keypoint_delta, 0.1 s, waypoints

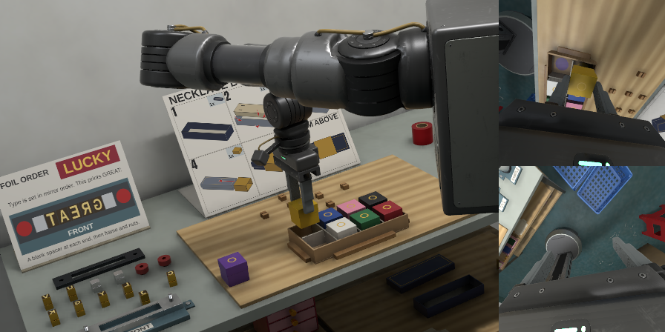R 820 452 1356, 0 100 0, 99 0 -15, 110. L -8 727 1411, 0 100 0, -42 0 91, 44. Base. Camera 832, -6 41 91, 99 16 0

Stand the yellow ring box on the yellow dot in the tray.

R500500500 L500526501502500496498500504 B500500499
